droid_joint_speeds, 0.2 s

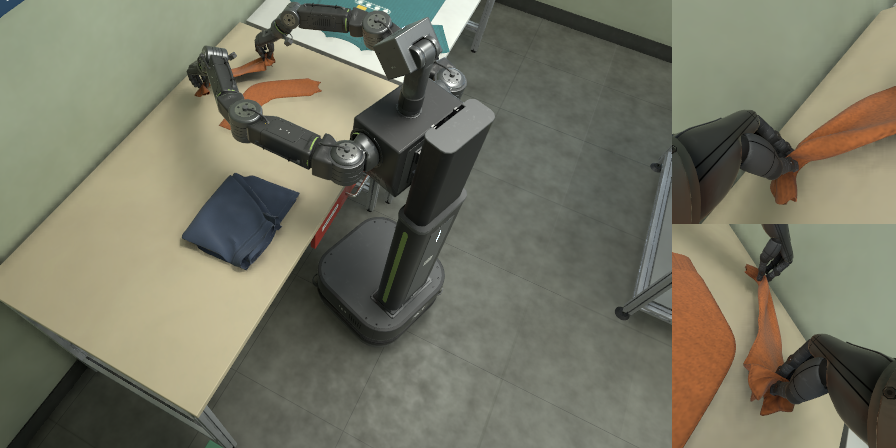R joints 93 8 -105 42 114 -45 -18, 708 -17 885, 3 2 -100, 71 70 3, 0, tips 13 29 105, 18 41 105, 2 41 106, -10 39 103, -23 40 92. L joints 89 25 -93 49 68 -55 39, 746 219 886, 3 1 -100, -99 -12 -3, 1, tips 13 -28 105, 18 -42 105, 5 -42 106, -11 -38 103, -23 -40 92. Torso joints 620. Base. Camera -481 847 2158, 35 -39 -86, -69 -72 5

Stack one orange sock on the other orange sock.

[0.22, 0.42, -0.13, 0.90, -0.22, 0.19, 0.47, 1.00, 0.000, 0.000, 0.000, 0.000, 0.000, 0.000, 0.000, 0.000, 0.000, 0.000, 0.000, 0.000, 0.000, 0.000, 0.000, 0.10, 0.42, -0.08, 0.94, -0.35, -0.23, 0.71, 1.00, 0.000, 0.000, 0.000, 0.000, 0.000, 0.000, 0.000, 0.000, 0.000, 0.000, 0.000, 0.000, 0.000, 0.000, 0.000, 0.000, 0.000, 0.000, 0.00]
